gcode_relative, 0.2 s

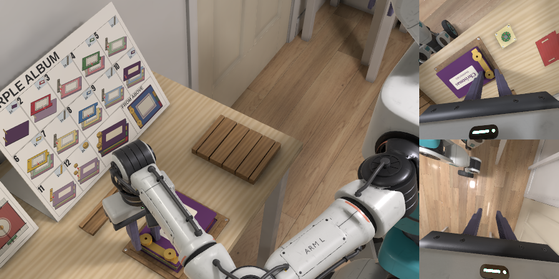R 320 -360 989, 0 0 -100, 100 5 0, 42. L 418 468 873, 0 1 -100, 35 94 0, 33. Base. Camera -36 867 1915, 37 -51 -77, -80 -59 0

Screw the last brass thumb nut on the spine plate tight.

T2 G91 G1 X0.0 Y0.0 Z0.0 A0.1 B-0.1 C22.7 S32.9
